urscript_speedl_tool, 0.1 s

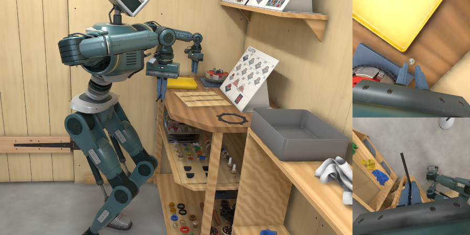R -27 362 1177, 0 100 0, -99 0 17, 4. L 151 486 2171, 0 100 0, -50 0 87, 19. Base. Camera 1388, 3 35 94, 100 -7 0

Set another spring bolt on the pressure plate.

speedl(in_tool([0.000, 0.000, 0.000, 0.00, 0.00, 0.00]), a=5) # right
rq_move(254) # right
speedl(in_tool([0.000, -0.005, 0.002, 0.00, 0.00, -0.04]), a=5) # left
rq_move(212) # left
set_base([0.000, 0.000, 0.00])
